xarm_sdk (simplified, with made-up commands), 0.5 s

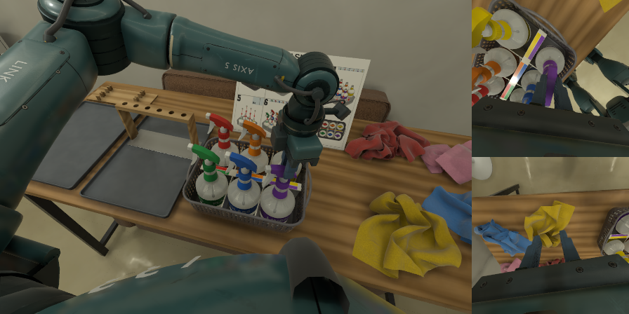R 329 -329 1056, 16 3 -99, -19 98 0, 34. L 422 -9 1005, -1 1 -100, -93 -38 0, 14. Base. Head 15 48. Camera 102 21 1378, 65 17 -74, 26 -97 0
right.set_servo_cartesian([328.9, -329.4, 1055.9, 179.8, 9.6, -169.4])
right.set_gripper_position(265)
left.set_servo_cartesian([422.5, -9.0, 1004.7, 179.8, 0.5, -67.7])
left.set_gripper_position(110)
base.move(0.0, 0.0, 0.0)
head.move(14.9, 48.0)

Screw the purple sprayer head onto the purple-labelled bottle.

right.set_servo_cartesian([331.0, -329.9, 1055.1, 179.8, 9.5, -169.4])
left.set_servo_cartesian([420.1, -8.4, 985.3, 178.9, -0.2, -129.8])
left.set_gripper_position(2)
base.move(0.1, 0.2, 0.0)
